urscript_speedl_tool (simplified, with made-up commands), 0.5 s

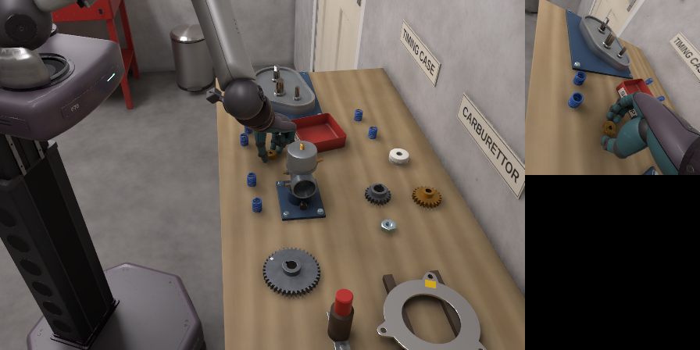R 9 671 872, 0 100 0, 57 0 82, 31, tips 15 24 124, 24 70 125, 6 70 125, -10 40 63, -21 39 57. Base. Camera 687, -1 65 76, 100 2 0

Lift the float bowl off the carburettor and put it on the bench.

speedl(in_tool([-0.001, 0.001, -0.023, 0.00, 0.00, 0.28]), a=5)
rq_move(169)
set_thumb([0.000, -0.002, 0.000])
set_index([0.000, 0.000, 0.000])
set_middle([0.000, 0.000, 0.000])
set_ring([0.000, -0.001, 0.006])
set_little([-0.001, 0.000, 0.006])
set_base([0.000, 0.000, 0.000])
